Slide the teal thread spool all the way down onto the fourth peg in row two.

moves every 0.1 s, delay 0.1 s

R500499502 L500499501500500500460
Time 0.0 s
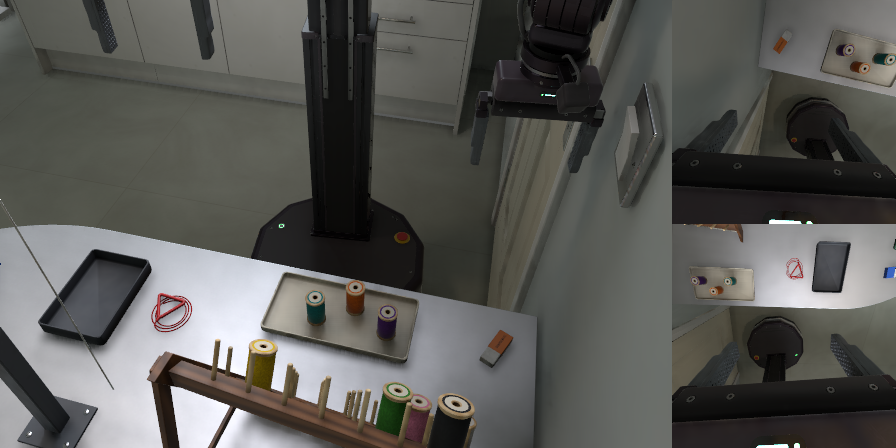C546 R447583406499600499401499515110e405496466 L558615391500600500401500515110e518507443

L495504497500500500460
L486511491500500500460
L478519484499501500500
L471525476497503501460
R500500501 L469528471494506503460e502528492
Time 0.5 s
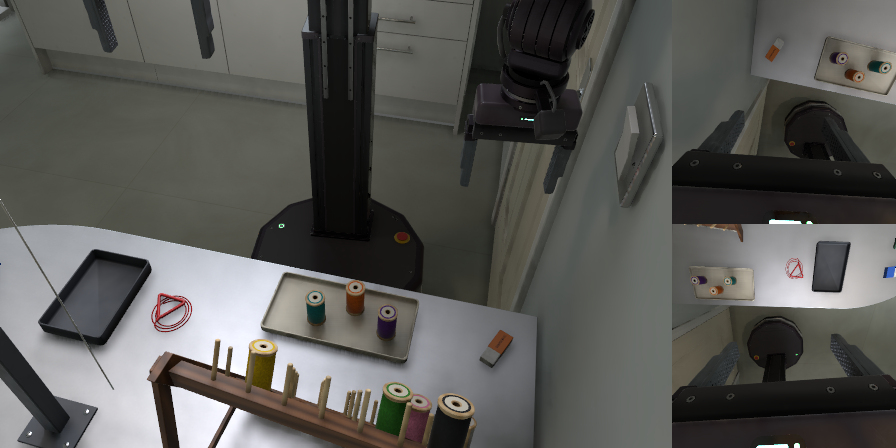C546 R447583406499600500401499515110e405496466 L551622386500600499401500517086e518510442

L470528467491509504469e503532492
L473528464488511505500e504536493
L475527463487513505500e505538493
L479525461487513504500e512541494
L483524459487511503500e518544494
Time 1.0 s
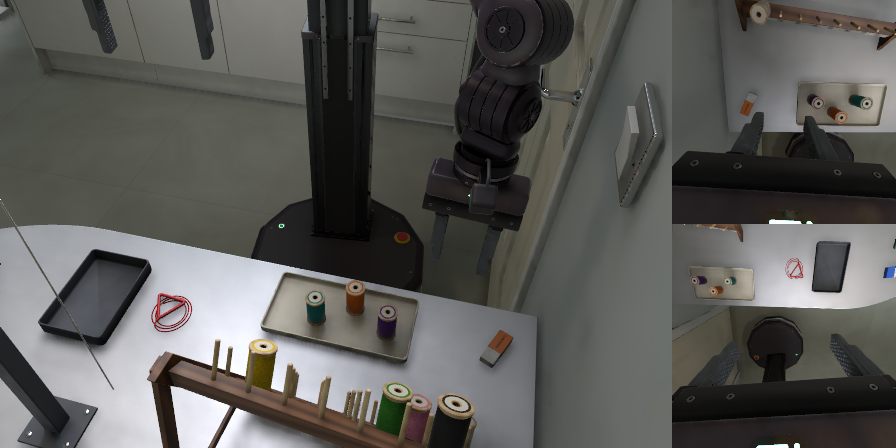C546 R447583406499600499401499515110e405496466 L535638366490598482407497536047e519527439

L487521463489509503500e525543494
L491517470492507502500e530537496
L496509481495504501500
L500502493
hold
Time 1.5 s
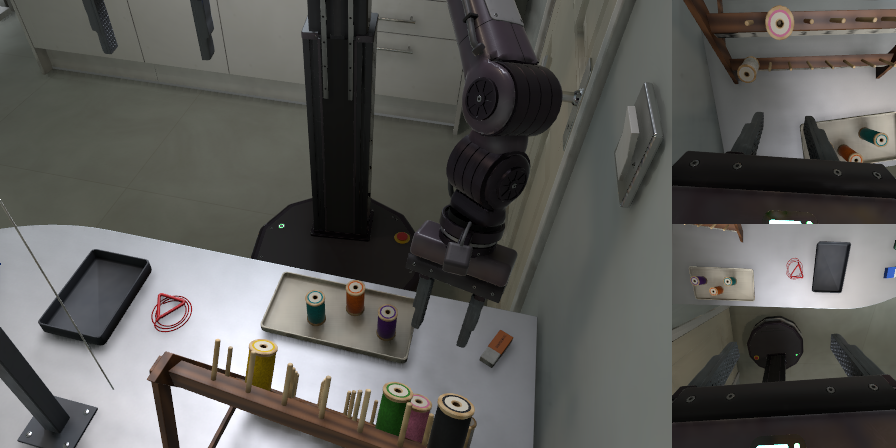C546 R447583406499600500401499515110e404496466 L530647349484594471412500547047e530546436

L500498504499500500500
hold
L500499502
hold
hold
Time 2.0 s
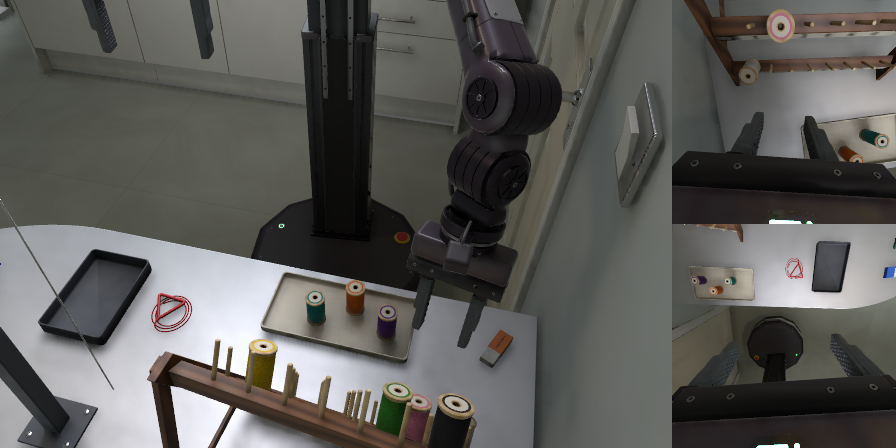C546 R446583406499600500401499515110e404495466 L530647349484594470412500547047e530546436

hold
Le504512502
Le502517504
Le503516504
Le504514503
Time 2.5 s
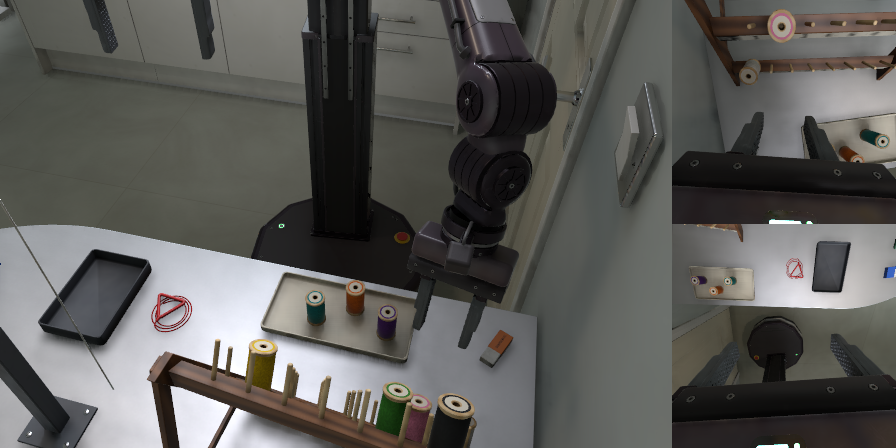C546 R447583406499600500401499515110e404495466 L530647349484594470412500547047e529549437

Le504513503
Le504513503
Le503513504
Le503513504
L500498502e503512504
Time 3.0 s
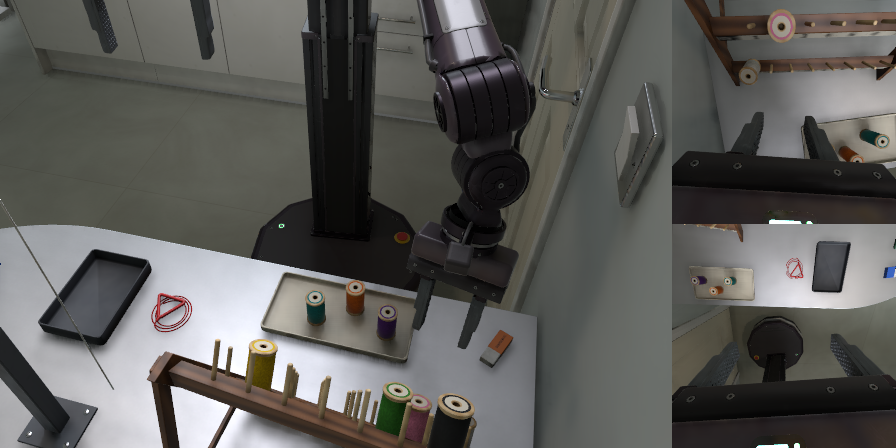C546 R447583406499600500401499515110e404496466 L530647349484594470412500547047e527556440

L500498502e503513505
Le503513505
Le504513505
Le504514506
Le505514506
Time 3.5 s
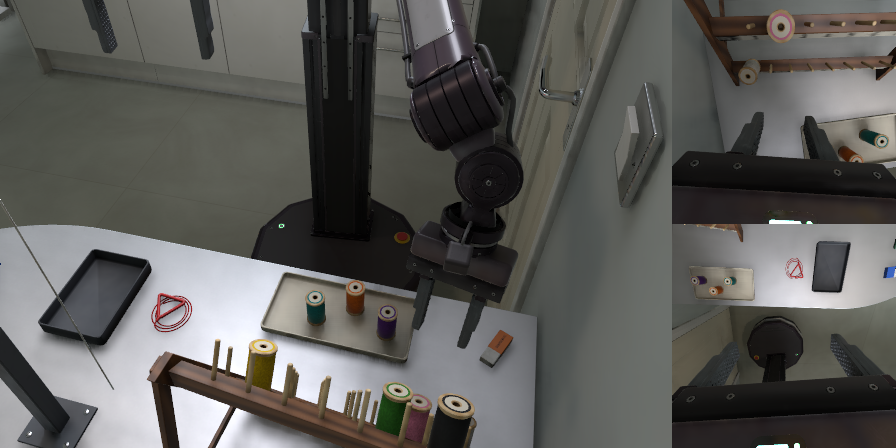C546 R447583406499600500401499515110e404496466 L530647349484594470412500547047e526563444

Le506514507
Le507515507
Le508515507
Le509514507
Le510513507
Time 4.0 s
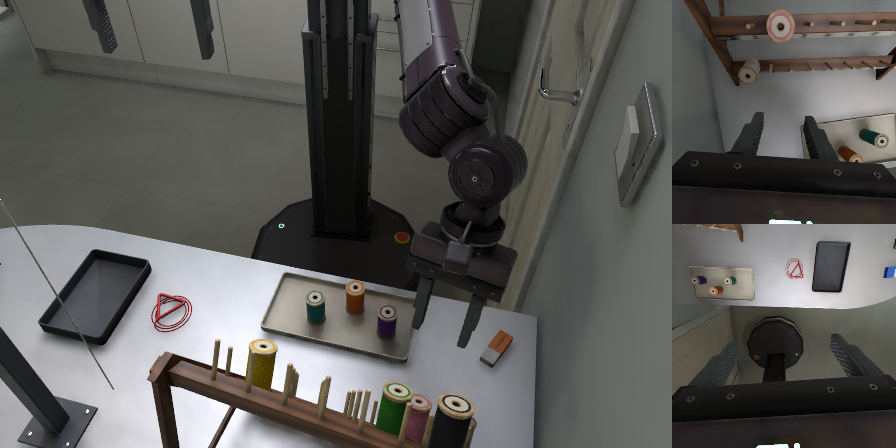C546 R447583406499600500401499515110e405496466 L530647349484594470412500547047e527573449

Le511512506
Le512511505
Le513510505
L500499502
hold
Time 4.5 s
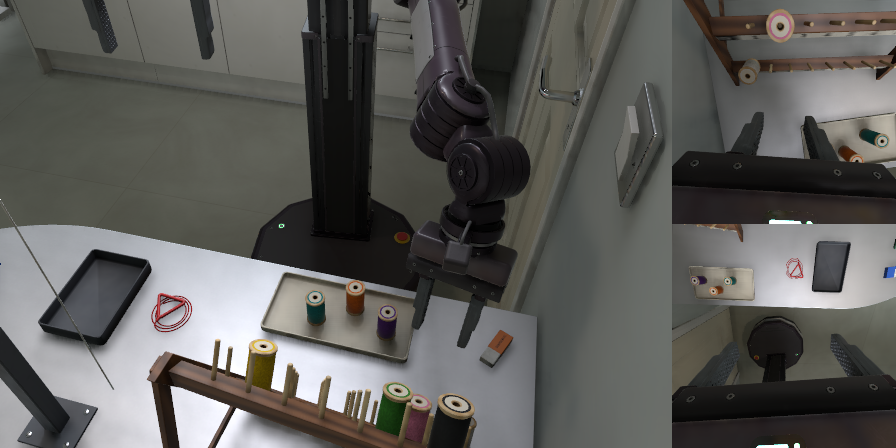C546 R447583406499600500401499515110e405496466 L530647349484594470412500547047e532581454

Le504499498
hold
hold
hold
Le505499498
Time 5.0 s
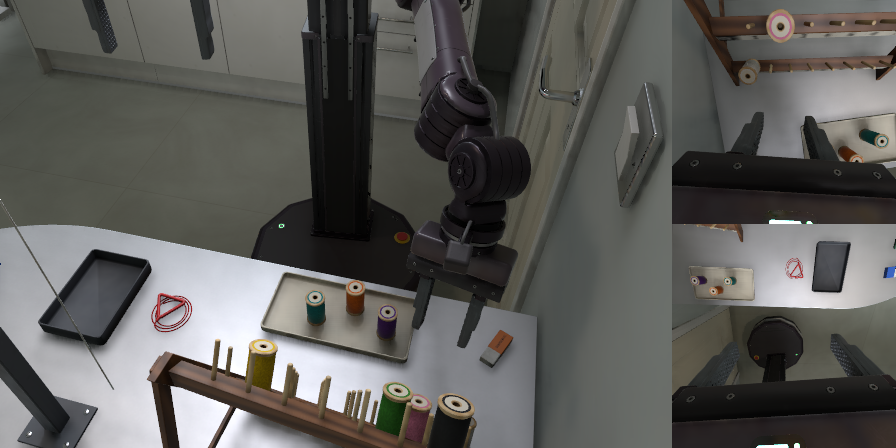C546 R447583406499600500401499515110e405496466 L530647349484594470412500547047e533582455

Le510502499
Le513503500
Le513502499
Le513501498
Le514499497
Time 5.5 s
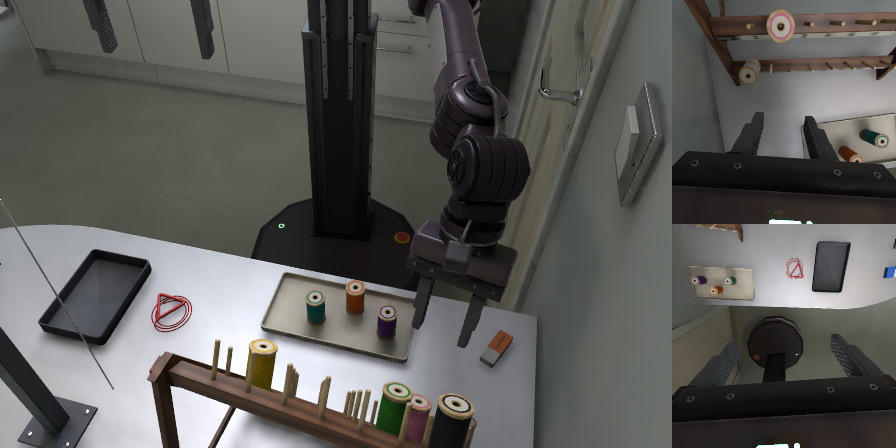C546 R447583406499600500401499515110e405496466 L530647349484594470412500547047e538585457

L495498506499501501500
L487498514499502501500e501508509
L476498521498504502500
L470497526497505502500
L466498530497505503500
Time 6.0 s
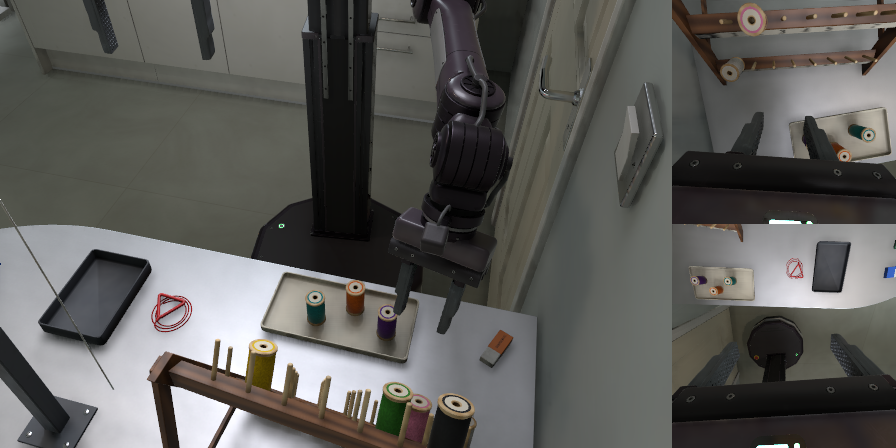C546 R447583406499600500401499515110e405496466 L523647355481593468414500551047e540590463

L464499531496506503500
L464499530495507503500
L464499530495507503500e496511525
L465500530496506503500e502509522
L467501529497505503500e501507520
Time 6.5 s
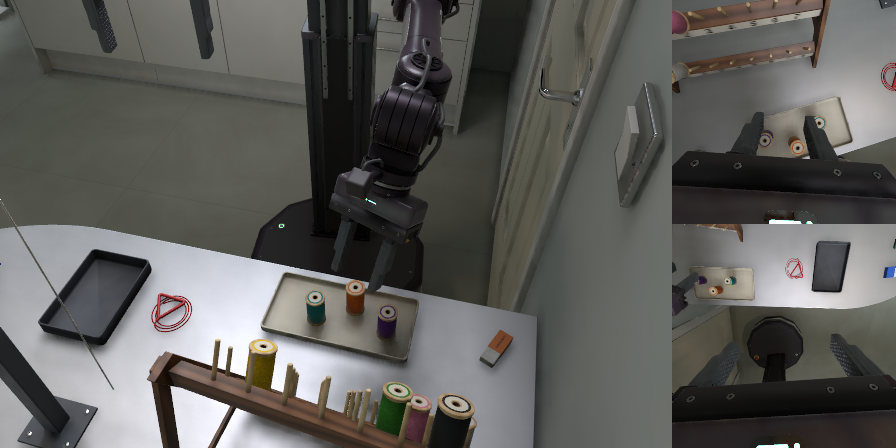C546 R446583406499600500401499515110e405496466 L502646372473589464420500561047e535599480

L472501525497504503500e501505516
L477501520498503502500e504504510
L486500513499502501500e504502504
L495500506
hold
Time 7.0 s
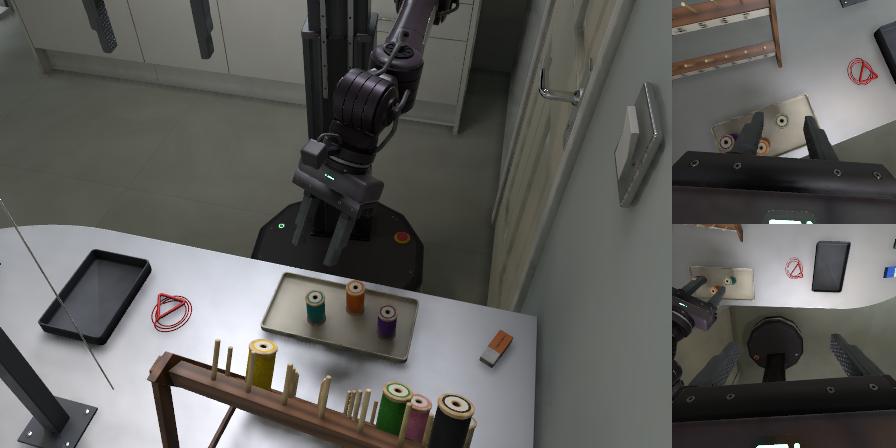C546 R446583406499600500401499515110e405496466 L490647382468587462424500565047e537602489

hold
hold
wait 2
L501498502
hold
hold
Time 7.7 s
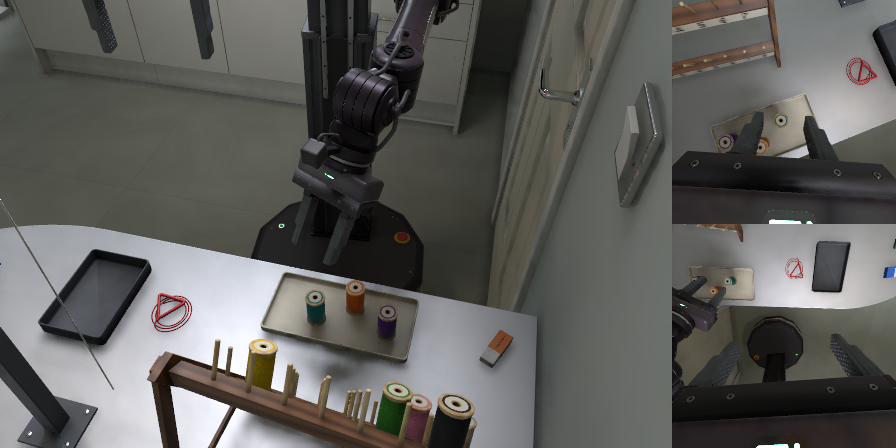C546 R446583406499600500401499515110e405496466 L490647382467587462424500565047e537602489

L501499501
R501502501 L501502501
R501509501e502510498 L501508501e500508497
R500517501e502519498 L501517501e500517497
R500523501e502524498 L500523501e500521497
R501524501e502524497 L500524501e500520497
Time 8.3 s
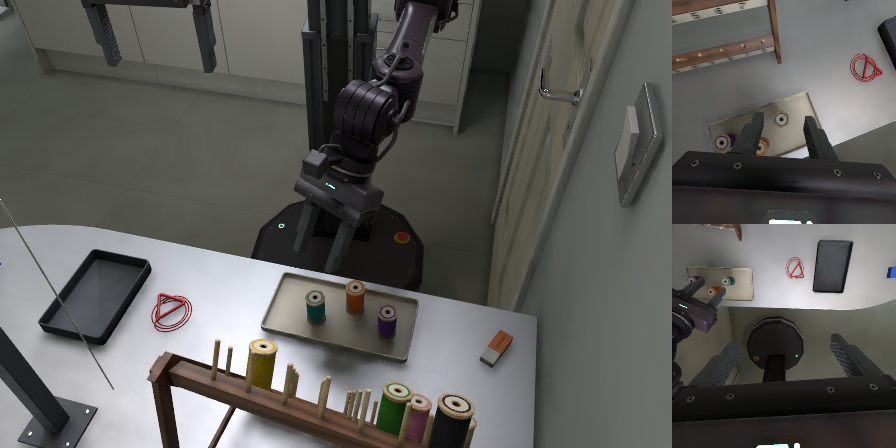C546 R446589406499600500401499515110e405500466 L490652383467587462424500565047e537606489

R501521502e502522498 L501521501e500519497
R500518502e502521498 L501519501e500519497
R500516502e502520499 L500516501e499519497
R501512501e503517500 L500511502e498518497
R501504501
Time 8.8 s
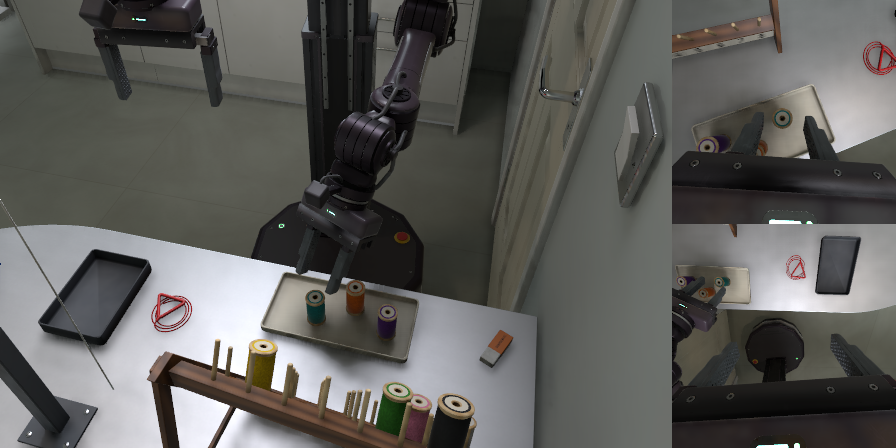C546 R446600406499600500401499515110e404511466 L490664383467587462424500565047e537617489

hold
hold
hold
hold
L501508498
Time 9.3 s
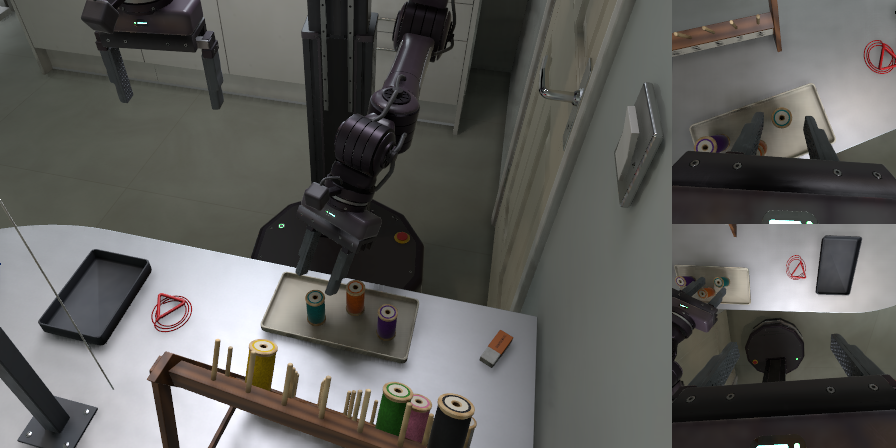C546 R447600406499600500401499515110e405513466 L490664383467587462424500565047e537620489

L500517497
L498524497
L497526496
L497524497
L498520498
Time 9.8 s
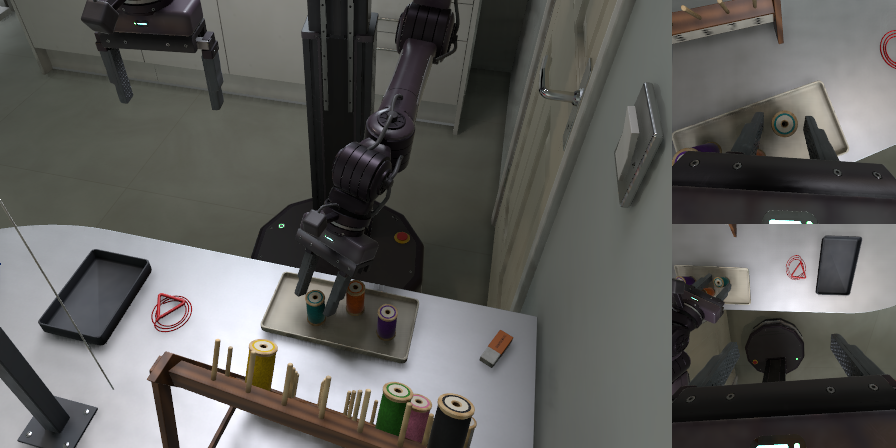C546 R447600406499600500401499515110e405513466 L489675380467587462424500565047e538619487

L499515498
L499511499
hold
hold
L501499501
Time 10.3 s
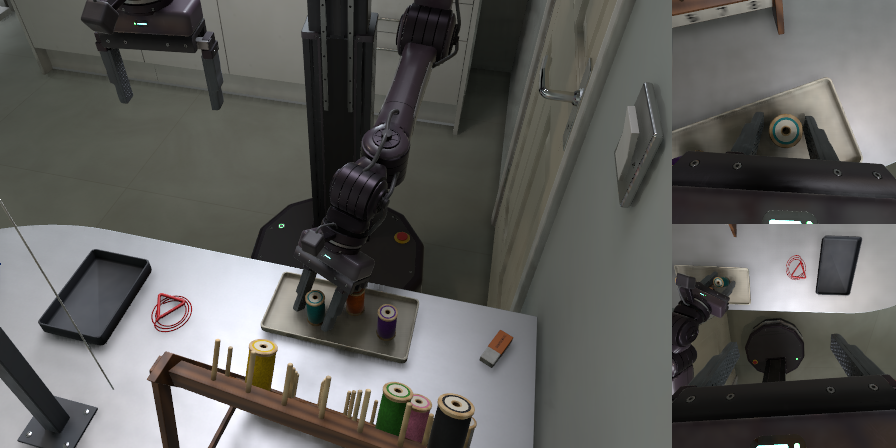C546 R447600406499600500401499515110e405513466 L488682379467587462424500565047e538618484

L501500501500500500460
L501499501500500500460
L500499501499500500460
L500499501500500500460
L501499501500500500470
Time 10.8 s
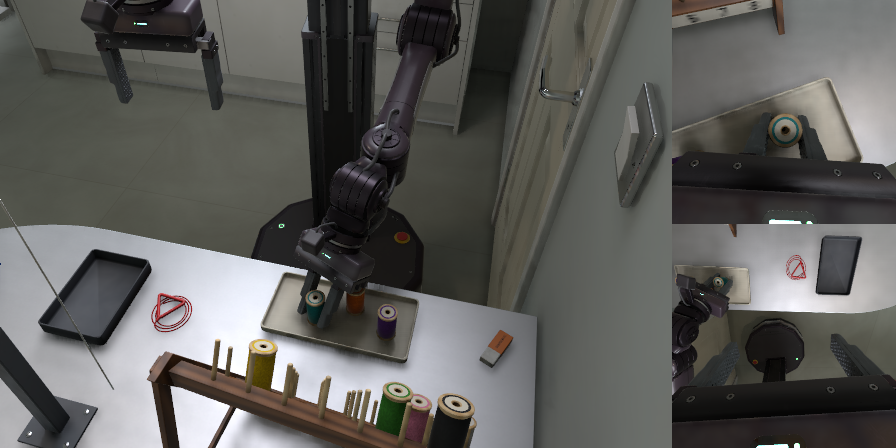C546 R447600406499600500401499515110e405513466 L488682379468586462424500565029e539618484

hold
hold
L500499501
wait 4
L501489501
L501477501
L501465501
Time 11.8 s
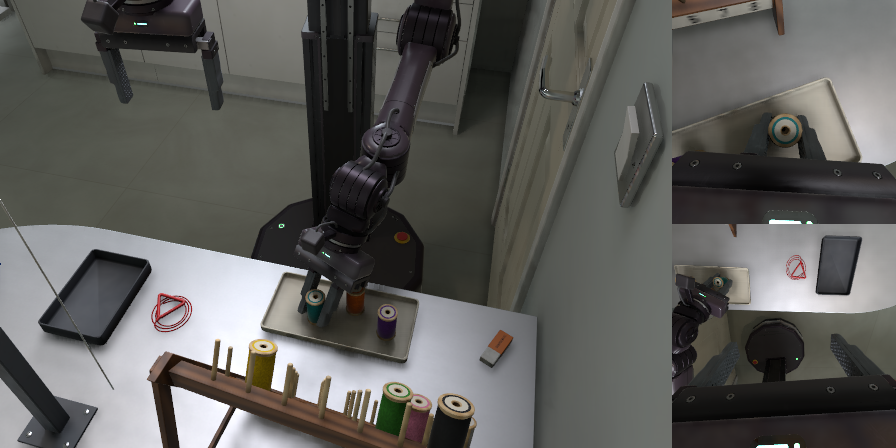C546 R447600406499600500401499515110e405513466 L489681380468587462424500565029e538619484

L501457499498499501500
L503452493495496502500
L506451488492494504500
L509454480490492505500
L512458472489491506500
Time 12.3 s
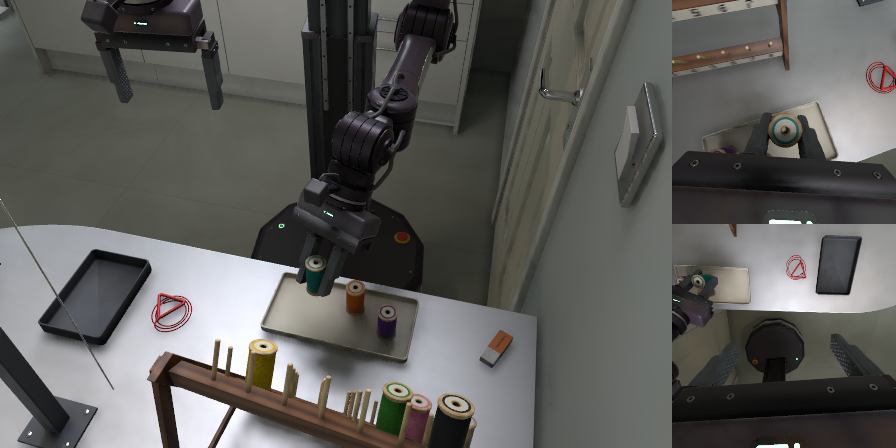C546 R446600406499600500401499515110e405513466 L490657376467582454421502561029e538619487

L514463464488491507500
L516468459487491508500
L516475457487491508500
L517481455488491507500
L516488456489493507500
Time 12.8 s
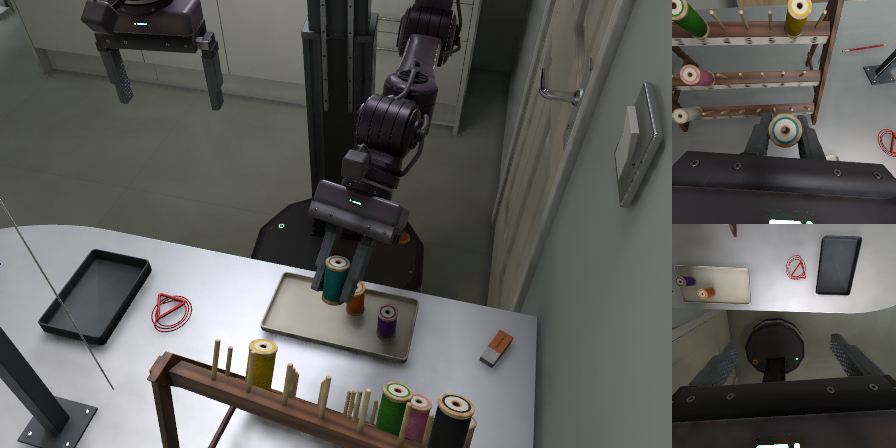C546 R447600406499600500401499515110e405513466 L497638356467565432411503546029e538617480

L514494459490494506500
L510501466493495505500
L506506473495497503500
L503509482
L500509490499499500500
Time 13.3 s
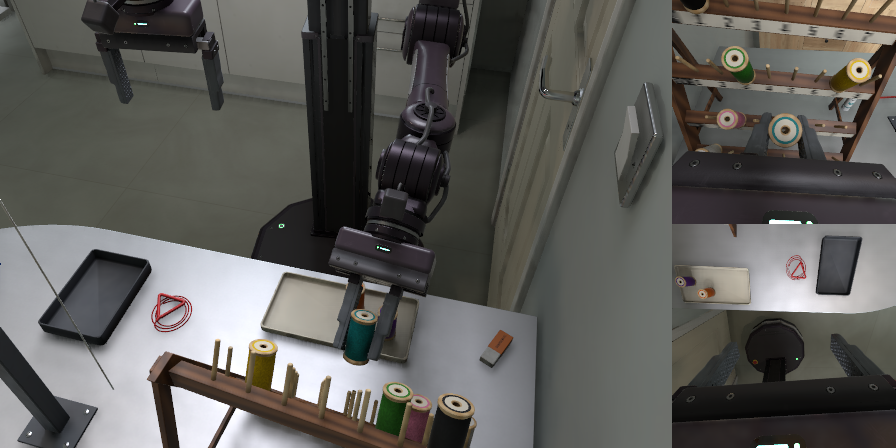C546 R447600406499600500401499515110e405513466 L504637334469550419407500536029e538611468

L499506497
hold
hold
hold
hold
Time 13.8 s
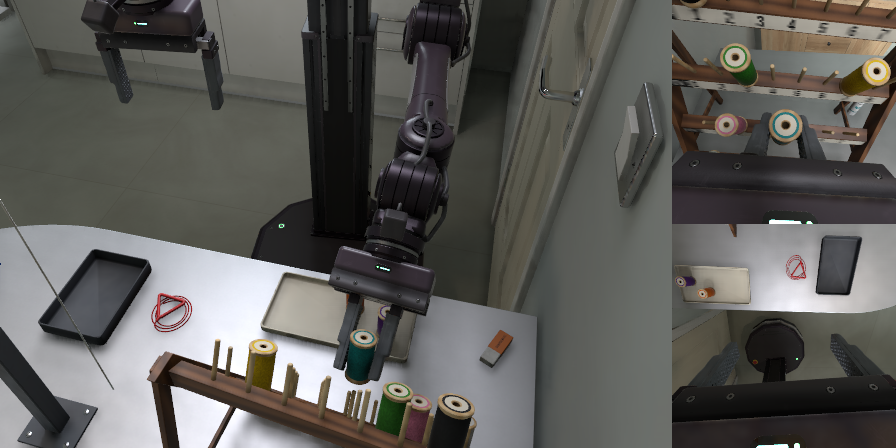C546 R447600406499600500401499515110e405513466 L503640331470550419406500535029e538609466

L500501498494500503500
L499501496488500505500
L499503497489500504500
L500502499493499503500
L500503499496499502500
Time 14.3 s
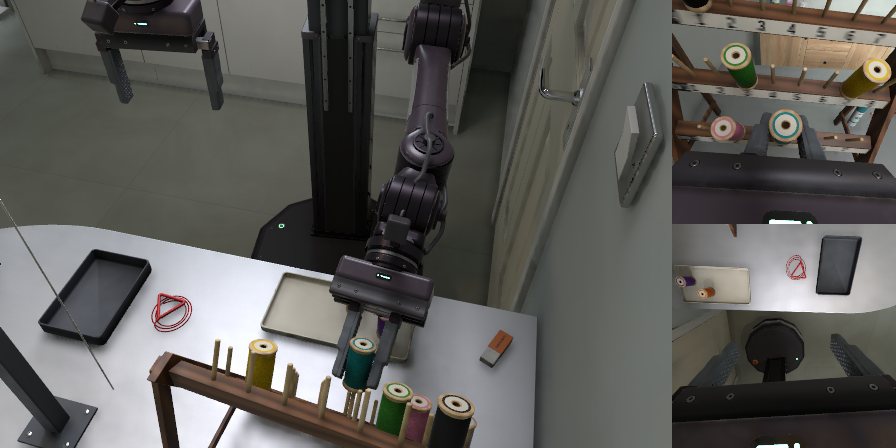C546 R447600406499600500401499515110e405513466 L503641330467537413406500535029e539610466

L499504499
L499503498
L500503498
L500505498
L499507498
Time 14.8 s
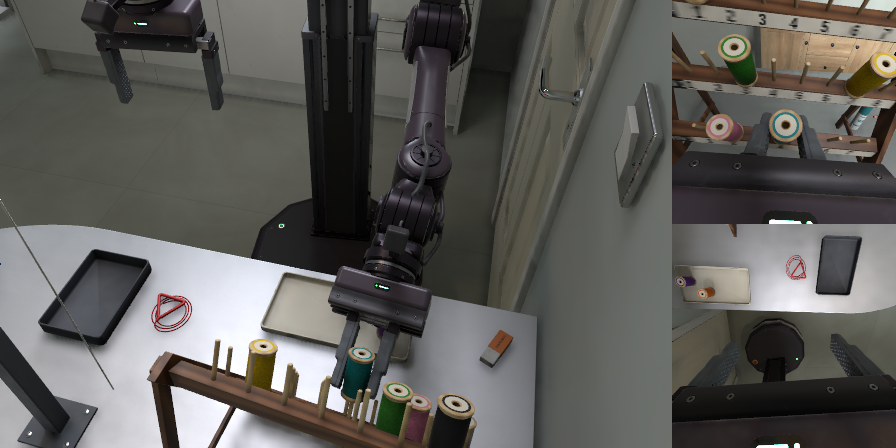C546 R447600406499600500401499515110e405513466 L503644328468534412406499534029e538609465

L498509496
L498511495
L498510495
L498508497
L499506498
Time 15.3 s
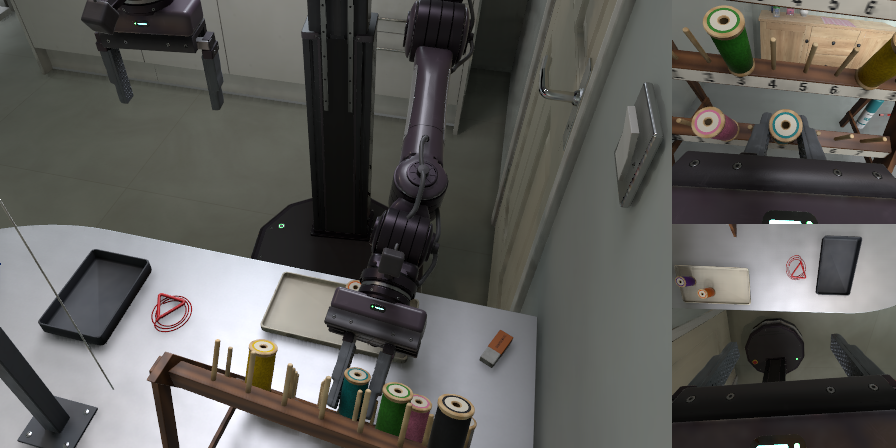C546 R447600406499600500401499515110e405513466 L501650325467534412406499534029e538605459

L500504499
hold
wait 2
L500500502500500500510
L500500502500500500506
hold
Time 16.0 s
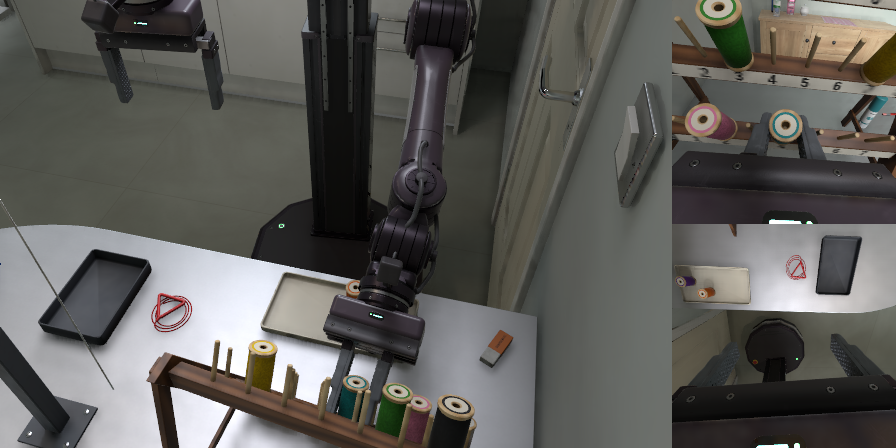C546 R447600406499600500401499515110e405513466 L501651324468534412406500534029e538602456

hold
L501497503
L503493508
L505489514
L508482522
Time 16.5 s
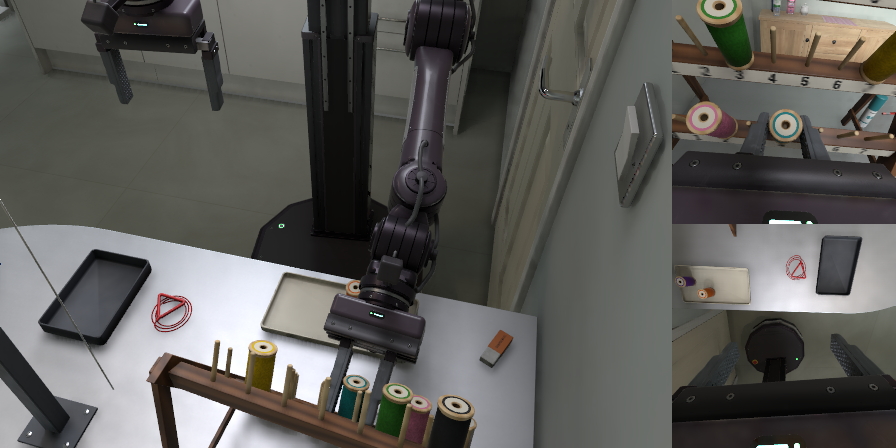C546 R447601406499600500401499515110e405513466 L501651325468534412406499534035e538604458

L510477529500500500535e501523534
L512475536e501522538
L513476538500501500540e503518537
L512481534500501500540
L510487526499500500539
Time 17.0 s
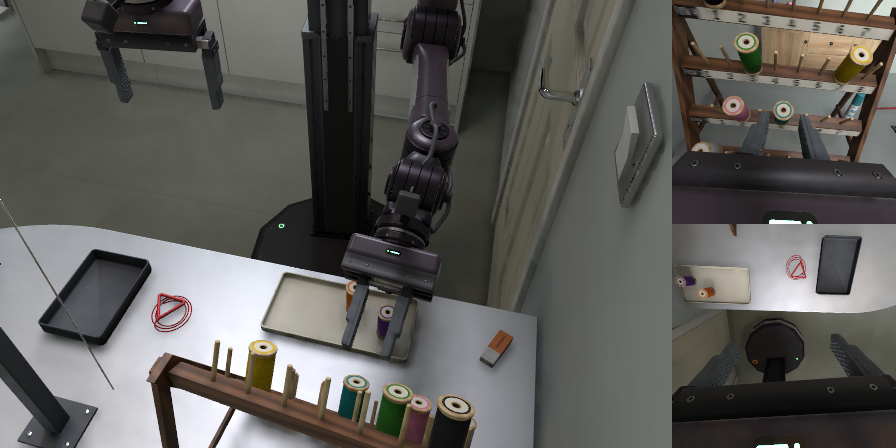C546 R447600406499600500401499515110e405513466 L507639341467535412406499535038e539617479

L506493514
L501497505500500500500
hold
hold
hold
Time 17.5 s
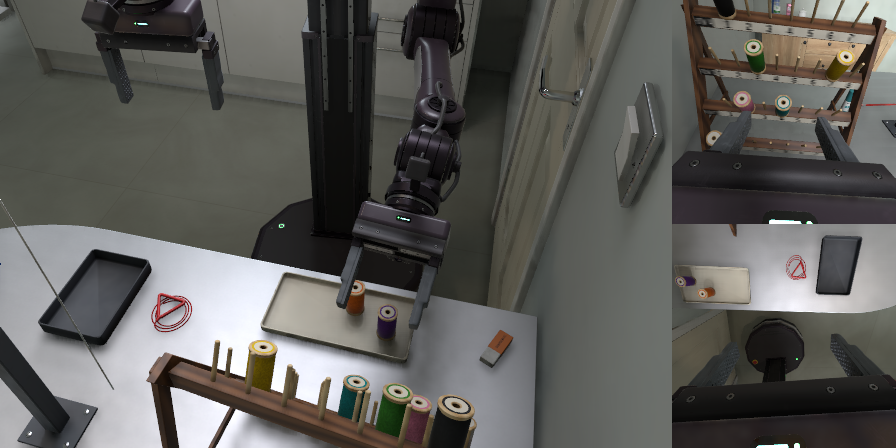C546 R447600406499600500401499515110e405513466 L510636348467535412406500535077e540619486

hold
hold
hold
hold
hold
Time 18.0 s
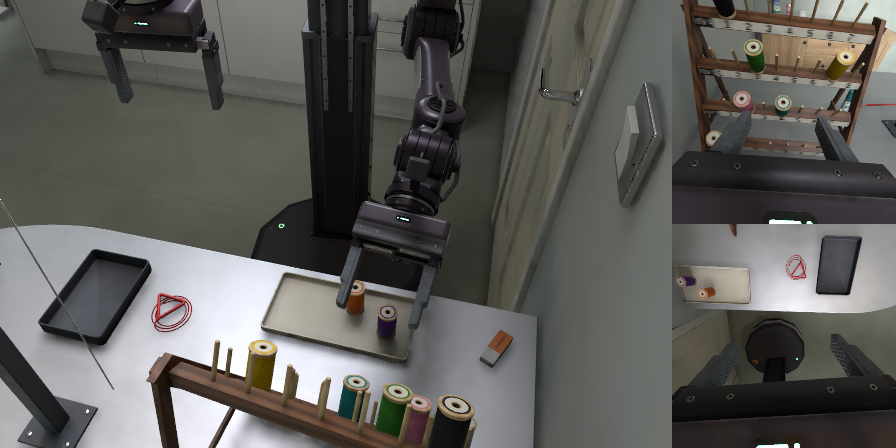C546 R447600406499600500401499515110e405513466 L510636348467535412406500535077e540619486

hold
hold
hold
hold
hold
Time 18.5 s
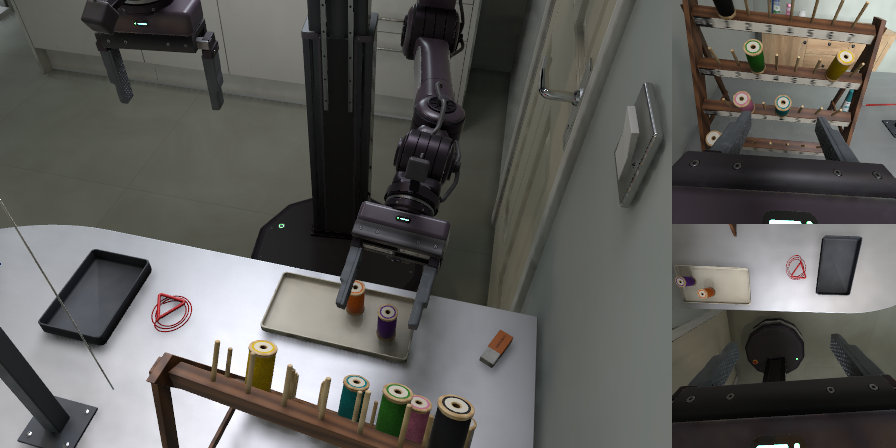C546 R447600406499600500401499515110e405513466 L510636348467535412406500535077e540619486

done
